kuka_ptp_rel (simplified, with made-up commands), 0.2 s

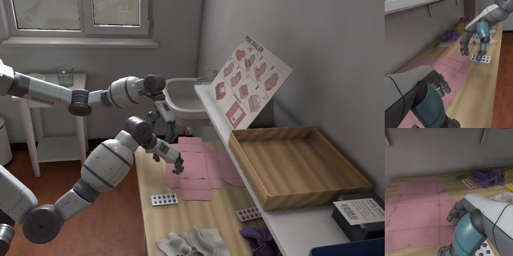R joints 77 28 -25 100 33 -95 70, 859 -180 891, 7 46 -88, 84 -51 -20, 66, tips 21 15 153, 30 101 154, 6 101 154. L joints 89 18 -33 78 63 -90 -2, 854 38 886, -28 -13 -95, -72 69 12, 70, tips 21 -13 153, 30 -103 155, 6 -103 154. Torso joints 347. Base. Camera 651 -1282 1746, 23 83 -51, 97 -22 8

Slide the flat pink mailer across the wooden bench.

R: PTP_REL {A1 3.09, A2 -1.72, A3 -1.78, A4 -8.03, A5 -0.38, A6 4.20, A7 -2.21}
R: GRIP(65.9)
L: PTP_REL {A1 3.38, A2 -2.78, A3 -0.64, A4 -10.39, A5 -0.36, A6 2.64, A7 -5.49}
L: GRIP(69.6)
